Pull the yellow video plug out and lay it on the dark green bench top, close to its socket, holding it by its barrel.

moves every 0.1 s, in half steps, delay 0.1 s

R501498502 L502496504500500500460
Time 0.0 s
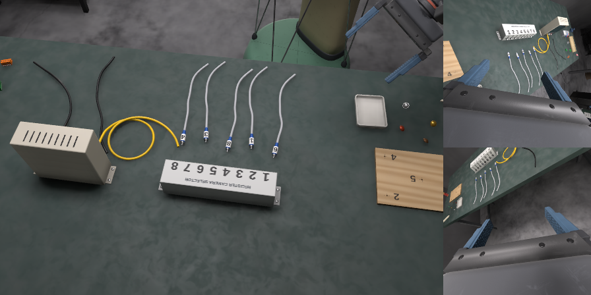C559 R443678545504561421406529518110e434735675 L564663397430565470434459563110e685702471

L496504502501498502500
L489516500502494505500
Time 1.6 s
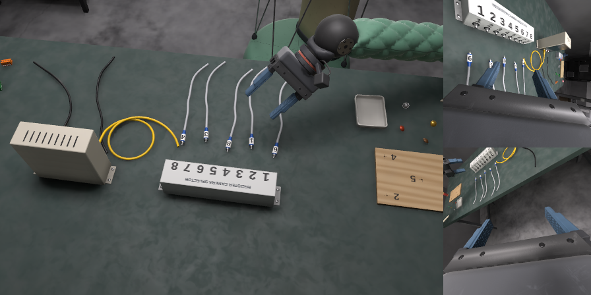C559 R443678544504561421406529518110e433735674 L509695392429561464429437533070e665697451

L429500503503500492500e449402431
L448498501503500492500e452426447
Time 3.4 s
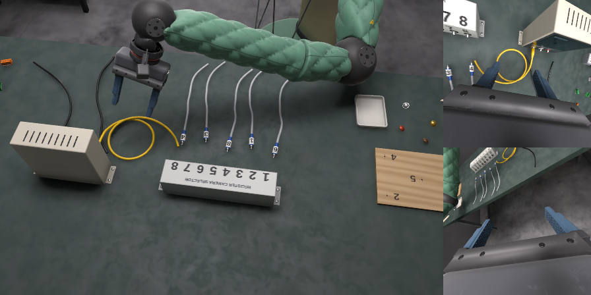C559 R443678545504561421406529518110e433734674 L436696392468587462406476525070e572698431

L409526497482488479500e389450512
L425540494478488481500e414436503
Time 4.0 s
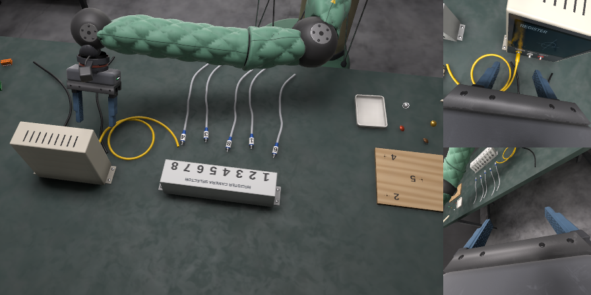C559 R443678545504561421406529518110e433734674 L415708390490582444401499516070e546683432

hold
hold
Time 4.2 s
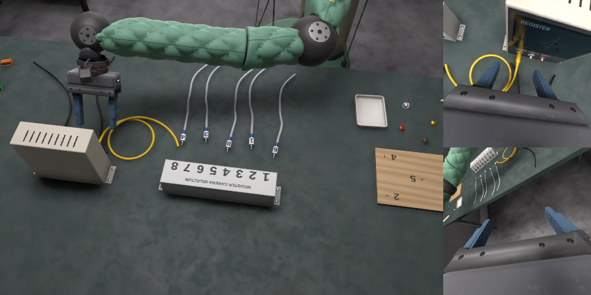C559 R443678545504561421406529518110e433734674 L415709389491581442401500515070e545682432

hold
hold
L501496502
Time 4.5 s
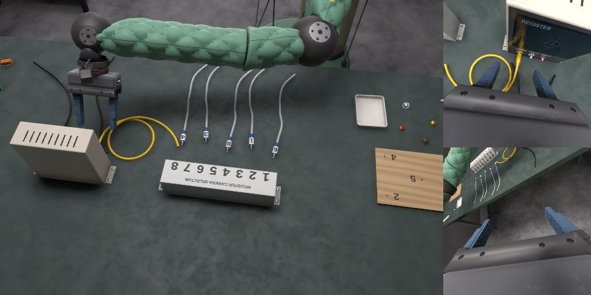C559 R443678545504561421406529518110e433734674 L415710389491581443401500515070e546682432

L502494504
hold
L502494504
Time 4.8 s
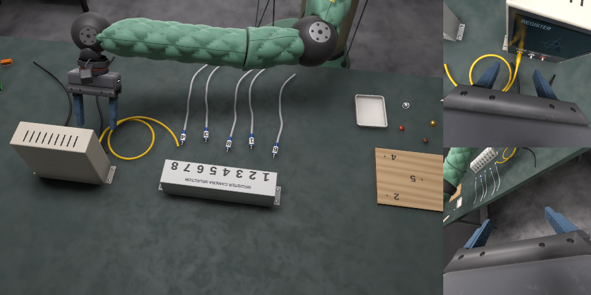C559 R443678545504561421406529518110e433734674 L415709390491581443401500515070e546682432

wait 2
L497508493500500500460
L494520481500500500460
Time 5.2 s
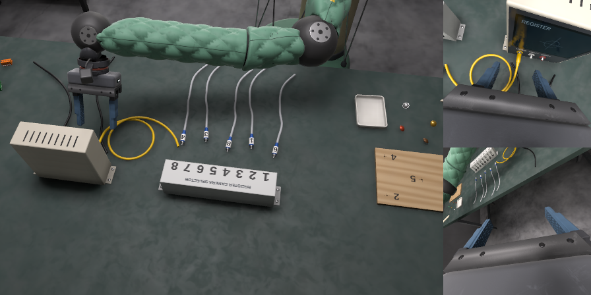C559 R443678545504561421406529518110e433734674 L415709390491581443401500515070e546682432

L491534469500498500460
L493540464498498501474
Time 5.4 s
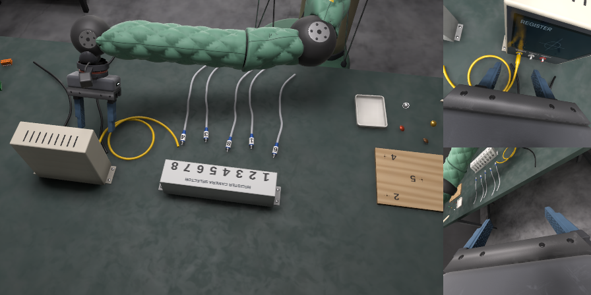C559 R443678545504561421406529518110e433734674 L415712388491582443401500515053e545682433

L494538468
L498528475
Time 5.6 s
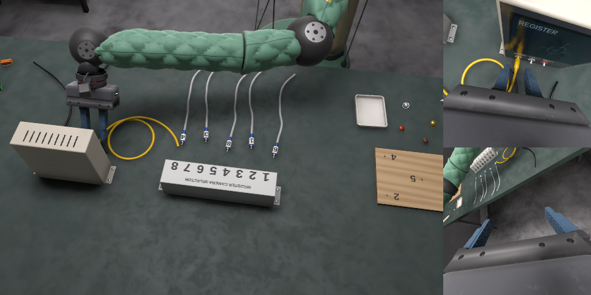C559 R443678545504561421406529518110e433734674 L414716384492581443401500514030e543683434

L497518484
L499512492
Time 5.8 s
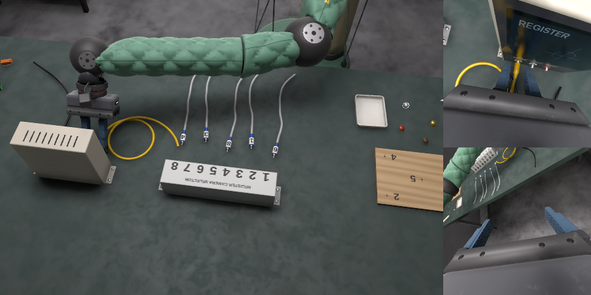C559 R443678545504561421406529518110e433734674 L413720381492581442401500514027e543684434

L499502498
hold
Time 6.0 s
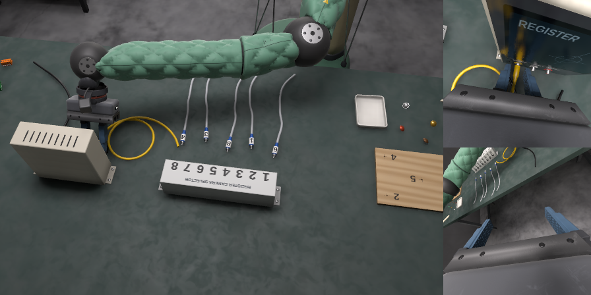C559 R443678545504561421406529518110e433734674 L413722379491581442401500514027e542685435

hold
hold
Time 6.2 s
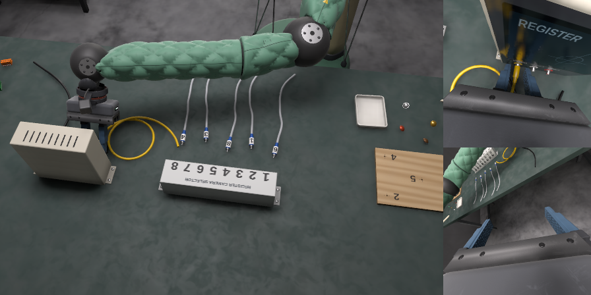C559 R443678545504561421406529518110e433734674 L413722379491581442401500515027e542685435

L502496504500500500473
hold
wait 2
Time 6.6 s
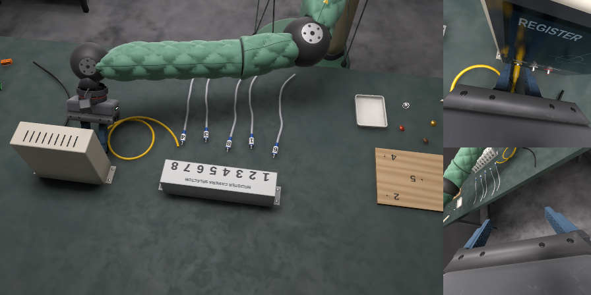C559 R443678545504561421406529518110e433734674 L413722379491581442401500515017e542685435

L501496502
hold
L502496504
L501496508
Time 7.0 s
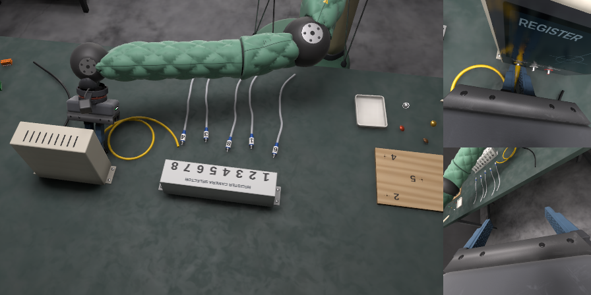C559 R443678545504561421406529518110e433734674 L413722379491581442401500515010e542685434

L503496516
L505496526
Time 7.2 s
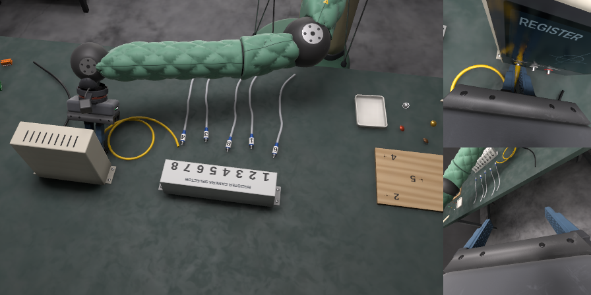C559 R443678544504561421406529518110e433734674 L413722379491581442401500515010e543685434

L506496532
L506496532
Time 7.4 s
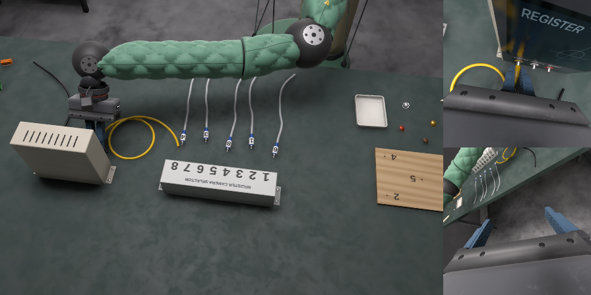C559 R443678544504561421406529518110e433734674 L413722382491581442401500515010e543685434

L504496518
L501498508
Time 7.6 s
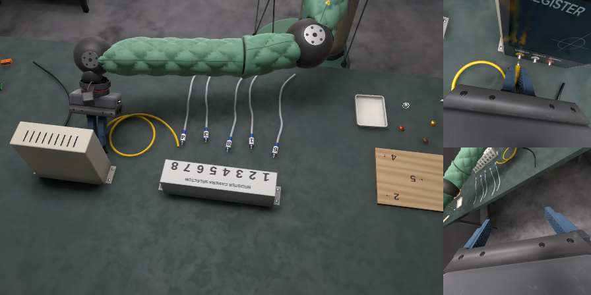C559 R444678545504561421406529518110e433734674 L414722384491581442401500515010e544686434

hold
hold
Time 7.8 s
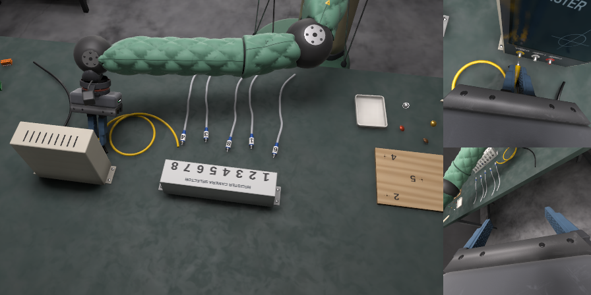C559 R443678545504561421406529518110e433734674 L414722385491581442401500515010e544686434

hold
L502494504
hold
